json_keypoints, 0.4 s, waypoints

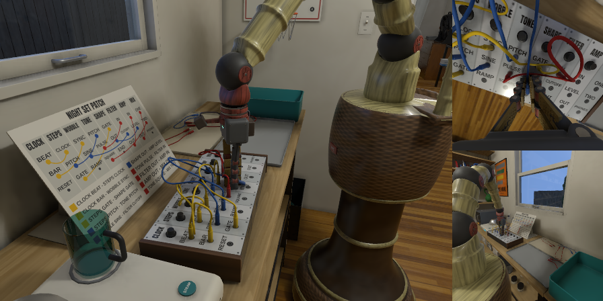R 616 341 919, 0 0 -100, 11 -99 0, 7. Base. Camera 687 1012 1318, -7 -90 -42, -100 8 0
{"arm": {"points": [616.4, 340.5, 1038.5, 614.9, 354.0, 918.5, 617.8, 327.1, 918.5]}, "base": [0.0, 0.0, 0.000]}

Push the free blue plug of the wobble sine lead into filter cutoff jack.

{"arm": {"points": [615.9, 339.0, 1091.7, 614.8, 349.0, 971.7, 616.9, 329.0, 971.7]}}
